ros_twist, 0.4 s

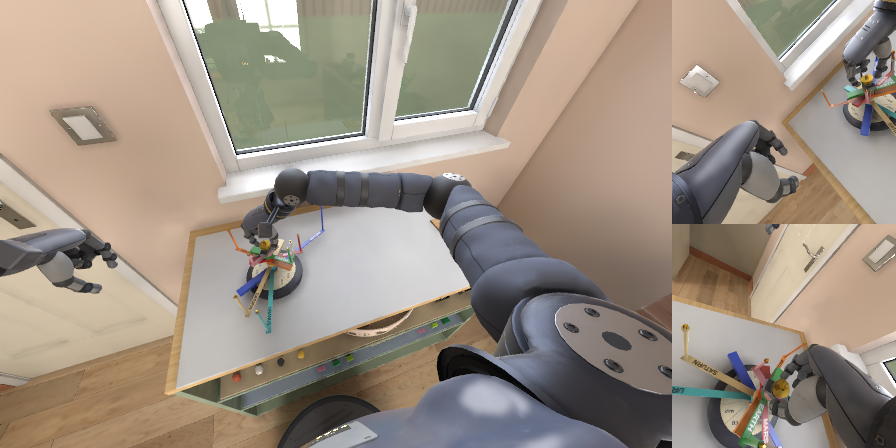R 542 -28 159, 0 -1 -100, 64 77 -1, 18, tips 15 24 125, 16 70 126, 6 43 74, -10 40 66, -21 39 59. L 501 252 270, 2 -1 -100, -94 33 -2, 20, tips 15 -22 125, 15 -72 126, 6 -43 74, -10 -40 66, -21 -39 60. Base. Head -26 46. Camera 123 -35 623, 63 -30 -72, -43 -90 0

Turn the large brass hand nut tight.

right_twist: {linear: {x: 0.002, y: -0.001, z: 0.001}, angular: {x: 0.00, y: -0.01, z: 0.46}}
right_gripper: {position: 0.017}
right_thumb: {thumb_x: 0.000, thumb_y: 0.000, thumb_z: 0.000}
right_index: {index_x: 0.000, index_y: 0.000, index_z: 0.000}
right_middle: {middle_x: 0.000, middle_y: 0.000, middle_z: 0.000}
right_ring: {ring_x: 0.000, ring_y: 0.000, ring_z: 0.000}
right_little: {little_x: 0.000, little_y: 0.000, little_z: 0.000}
left_twist: {linear: {x: 0.000, y: 0.000, z: 0.000}, angular: {x: 0.00, y: 0.00, z: 0.00}}
left_gripper: {position: 0.020}
left_thumb: {thumb_x: 0.000, thumb_y: 0.000, thumb_z: 0.000}
left_index: {index_x: 0.000, index_y: 0.000, index_z: 0.000}
left_middle: {middle_x: 0.000, middle_y: 0.000, middle_z: 0.000}
left_ring: {ring_x: 0.000, ring_y: 0.000, ring_z: 0.000}
left_little: {little_x: 0.000, little_y: 0.000, little_z: 0.000}
cmd_vel: {linear: {x: 0.000, y: 0.000}, angular: {z: 0.000}}
head: {pan: 0.00, tilt: 0.00}
